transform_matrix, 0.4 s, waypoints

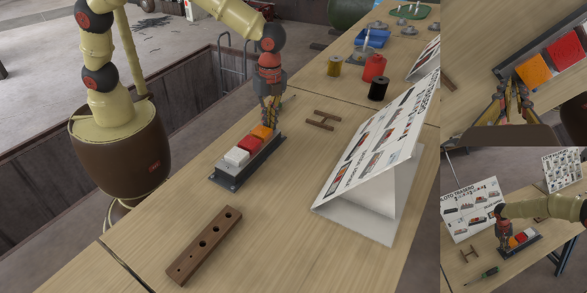R 621 210 64, 1 0 -100, -54 -84 0, 8. Base. Camera 1005 -461 628, -51 56 -65, 78 62 -8
matrix: 0.838 -0.545 0.005 0.621 -0.545 -0.838 0.001 0.210 0.004 -0.004 -1.000 0.064; gripper: 0.008
base: 0.000 0.000 0.000

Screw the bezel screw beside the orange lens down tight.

matrix: 0.580 -0.815 0.012 0.623 -0.815 -0.580 0.001 0.212 0.006 -0.011 -1.000 0.063; gripper: 0.000
